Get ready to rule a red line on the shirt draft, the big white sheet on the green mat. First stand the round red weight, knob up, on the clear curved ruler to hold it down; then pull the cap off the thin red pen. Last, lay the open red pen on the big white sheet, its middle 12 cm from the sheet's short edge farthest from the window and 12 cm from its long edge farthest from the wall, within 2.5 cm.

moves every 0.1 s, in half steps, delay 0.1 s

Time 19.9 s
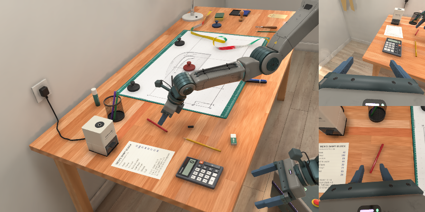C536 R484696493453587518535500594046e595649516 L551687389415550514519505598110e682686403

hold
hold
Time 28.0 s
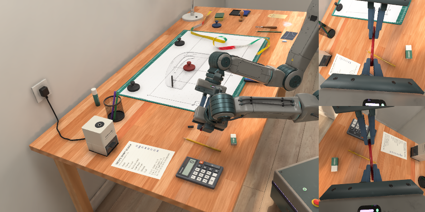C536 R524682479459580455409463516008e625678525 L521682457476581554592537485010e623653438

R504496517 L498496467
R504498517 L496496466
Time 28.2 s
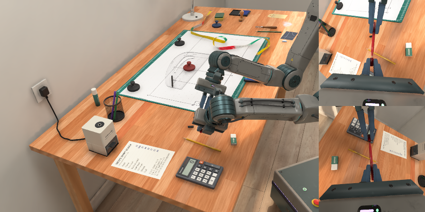C536 R524682480459580455409463516008e625679526 L520682455476581554591538485010e623653436

R504498512 L497496473
R504498506
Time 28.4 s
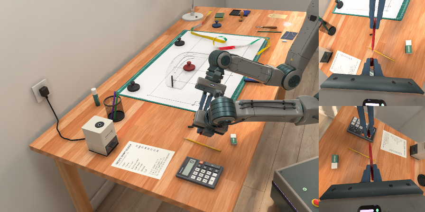C536 R524682482460580456409463516008e625679528 L520682452476581554591538485010e622652434

hold
hold
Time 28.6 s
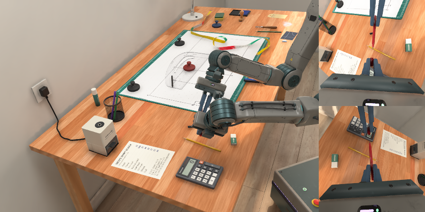C536 R525682482460580455409463516008e625679528 L520682451476581554591538485010e622652433

R498492529496508499500
R493486557492520499500
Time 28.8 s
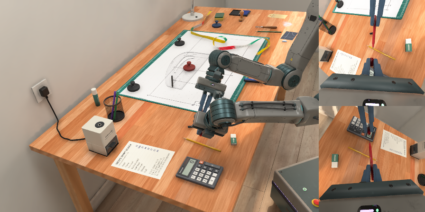C536 R525682483459580456409463517008e625679529 L520682451476581554591538485010e622652433

R491482591488530498500
R493478609485536499500
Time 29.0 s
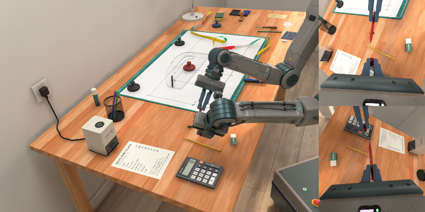C536 R524681490456579456410464526008e625680535 L520682451476581554591538485010e622652433

R499478621486540497500
R505482626486540497500
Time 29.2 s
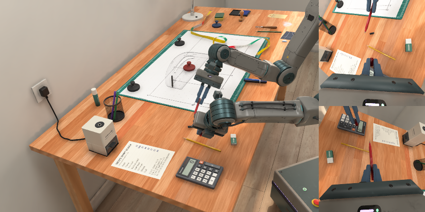C536 R523679500452577458414466538008e625681545 L520682451476581554591538485010e622652433

R514490627488540493500 L503498499
R521502626486540491500
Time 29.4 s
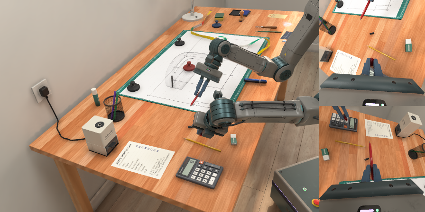C536 R524678511448576462419469549008e627682556 L520682451476581554591538485010e622652433

R530516623488538487500
R539528617489538483500 L505500504499500497500
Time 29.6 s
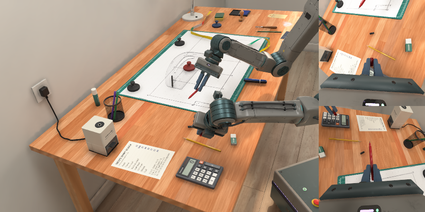C536 R526679522446577465424474560008e629682568 L520682451476581554592538485010e622652433

R548540610491536479500 L513514527500496489500
R556548600490534477500 L525532552500490478500
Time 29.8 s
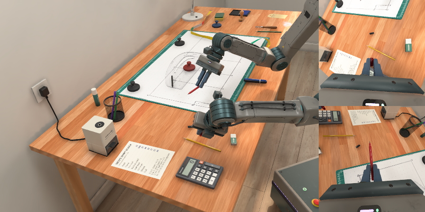C536 R529682532447579468430481569008e633680579 L520683452477581553592536486010e622652434

R559554591490534475500 L537548576499484470500
R561556581490532475500 L542558587496482464500
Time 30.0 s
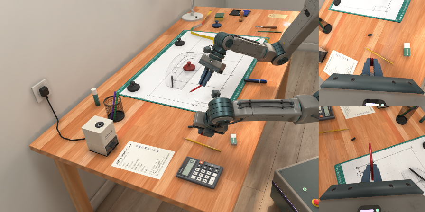C536 R534687541450582471436488576008e638678589 L523687459482583553596528490010e623652438

R556552566490528475500 L541564584496482464500
R549548551493524478500 L536568574498484467500
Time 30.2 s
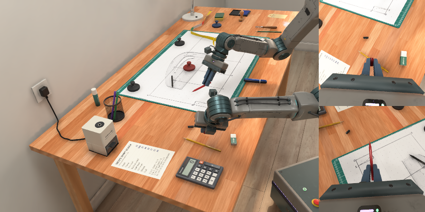C536 R539692547454584473443495582008e643676597 L526693467488585551598517495010e623652444

R533556532495516485500 L529570552499486470500
R517564513 L521566534499488474500
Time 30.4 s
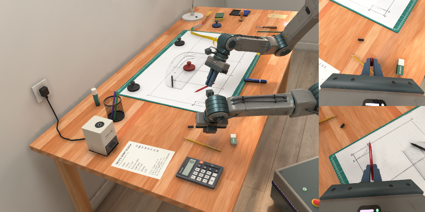C536 R543697551457587474448500585008e646675600 L529699472494586550600507499010e623652446

R506564502 L511556515
R503552499 L506544507500496494500
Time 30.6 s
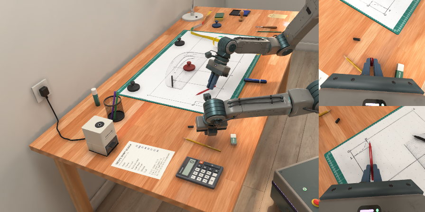C536 R543703551458587474449501586008e648677599 L530705474498587550600501502010e621649446

R503530499 L504526500
L503510499500498500500
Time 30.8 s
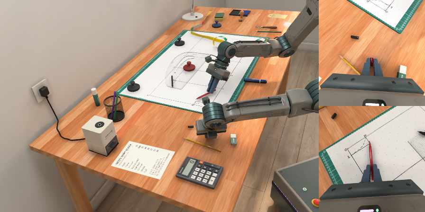C536 R543707551458587474449501586008e649678598 L530708475499587550600500503010e621649446

R503500499
L503498499
